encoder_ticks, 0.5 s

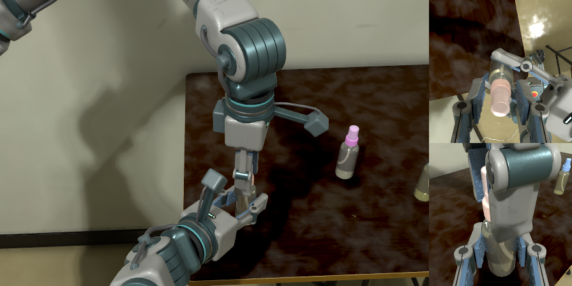R joints 110 24 -125 113 -26 -32 -53, 546 86 140, 55 79 -26, 82 -57 0, 32. L joints 129 20 -119 87 -60 77 43, 543 81 196, 0 1 -100, -23 -97 0, 36. Torso joints 244. Camera 520 -424 717, -4 74 -67, 100 3 -2
3300,2325,621,3329,1752,1684,1443,32,3512,2274,699,3038,1368,2921,2537,36,244

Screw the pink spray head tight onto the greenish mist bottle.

3301,2325,621,3329,1752,1683,1443,27,3512,2277,703,3042,1362,2920,2520,14,244
